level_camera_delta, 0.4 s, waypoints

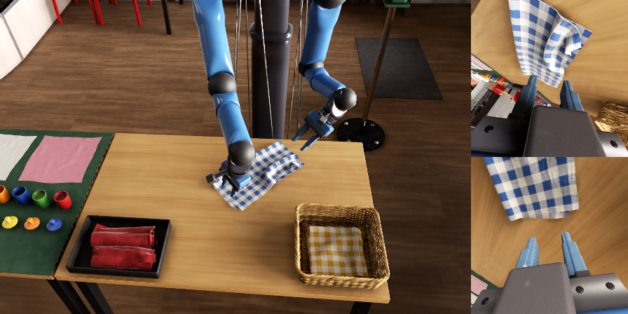R -52 1047 876, -19 95 23, 60 30 -74, 37. L 199 1041 1075, -66 72 -21, 60 34 -72, 38. Base. Camera 1156, -2 72 70, 100 3 0

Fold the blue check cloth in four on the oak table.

R493509510494518498500 L490506500495516486500 B500500500
